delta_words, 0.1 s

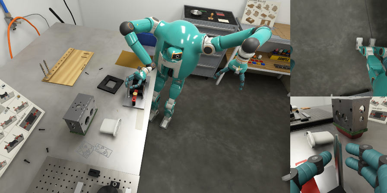R -47 784 780, -62 17 -77, -78 1 63, 19, tips 0 -19 145, 12 18 147, -12 17 147. L 527 612 686, 0 100 -1, -87 1 50, 126, tips 0 75 145, 12 -74 147, -12 -74 147. Base. Camera 1804, 6 75 66, 100 -8 0

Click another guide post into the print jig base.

R down 1 open 3t500499500i500501500m500501500 L right 0 B500500500
